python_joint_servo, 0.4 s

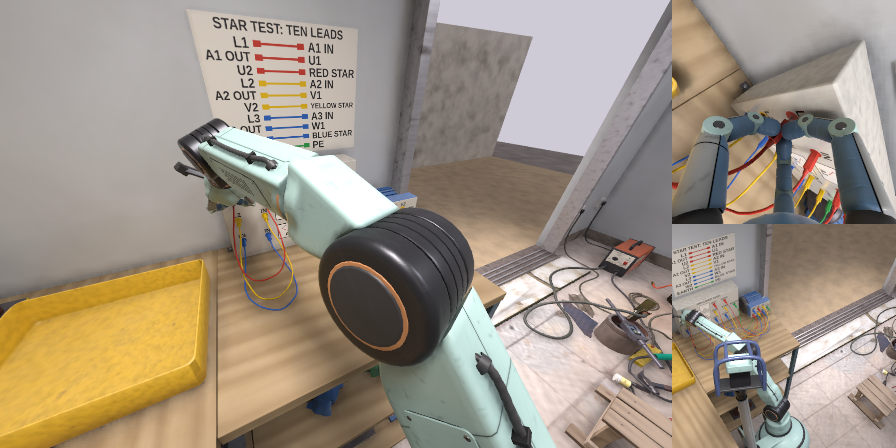R joints -24 20 54 -28 50 91, 712 202 1058, 74 0 -67, 34 -87 37, 6, tips 0 -13 133, 6 3 131, -12 7 133. Torso joints 40. Base. Head -24 30. Camera 100 173 1307, 79 -35 -51, -41 -91 0
arm.servo_j([-0.425, 0.355, 0.944, -0.494, 0.867, 1.593])
arm.gripper.move(0.006)
arm.move_thumb(0.000, -0.013, 0.133)
arm.move_index(0.006, 0.003, 0.131)
arm.move_middle(-0.012, 0.007, 0.133)
torso.move(0.040)
base.move(0.000, 0.000, 0.000)
head.move(-0.420, 0.532)

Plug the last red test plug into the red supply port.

arm.servo_j([-0.421, 0.325, 1.027, -0.550, 0.756, 1.639])
arm.gripper.move(0.000)
arm.move_thumb(0.000, -0.001, 0.124)
arm.move_index(-0.001, -0.001, 0.126)
arm.move_middle(0.003, -0.003, 0.120)
head.move(-0.419, 0.532)
